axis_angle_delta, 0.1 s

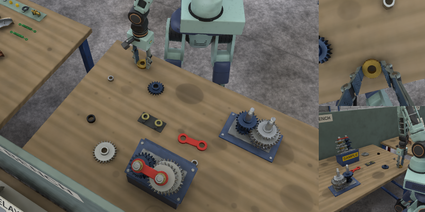R 201 -266 24, 1 0 -100, -46 -89 -1, 49. Base. Camera 1111 -132 1131, -52 -3 -85, -6 100 0

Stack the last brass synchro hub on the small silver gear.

position: 0.5 0.6 1.2; rotation: -0.20 0.97 -0.11 0.1; gripper: 3.8
base: 0.0 0.0 0.0
